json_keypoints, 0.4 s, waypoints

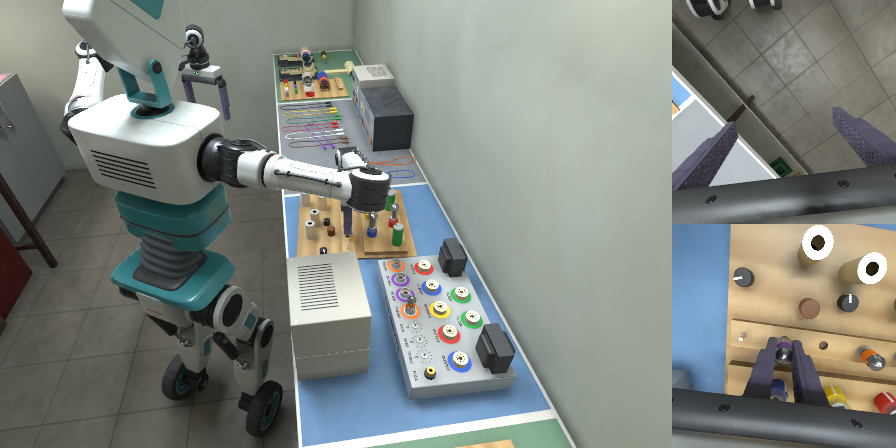R 313 -411 58, 1 0 -100, 92 40 1, 19. L 480 177 283, 0 0 -100, 0 100 0, 128. Base. Camera -626 -763 916, 71 29 -64, 38 -93 -1
{"right": {"points": [312.6, -411.8, 178.2, 295.4, -419.2, 58.1, 331.4, -403.4, 58.4]}, "left": {"points": [479.5, 176.6, 402.6, 479.6, 250.7, 282.6, 479.7, 102.7, 282.6]}, "base": [0.0, 0.0, 0.000]}

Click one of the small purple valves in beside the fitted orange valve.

{"right": {"points": [287.5, -442.3, 227.7, 278.5, -445.9, 107.7, 297.1, -437.6, 107.7]}, "left": {"points": [479.3, 176.8, 402.7, 479.3, 250.8, 282.7, 479.4, 102.8, 282.7]}}
